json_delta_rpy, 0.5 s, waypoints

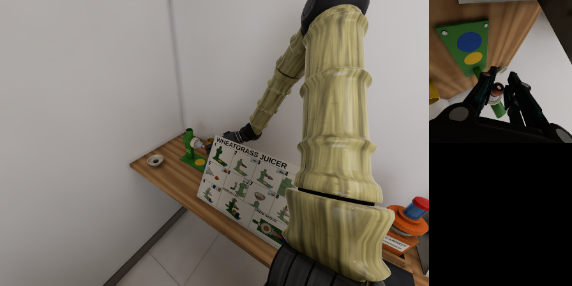R 649 -464 134, 56 66 -50, -18 69 71, 25. Base. Head -39 34. Camera 119 -57 636, 64 -52 -56, -63 -78 0

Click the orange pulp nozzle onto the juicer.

{"arm": {"position": {"x": 15.7, "y": 2.8, "z": -0.6}, "grip": 0.00}, "base": {"forward": -0.1, "left": 0.0, "turn_left": 0.0}, "head": {"pan": 0.1, "tilt": 0.0}}
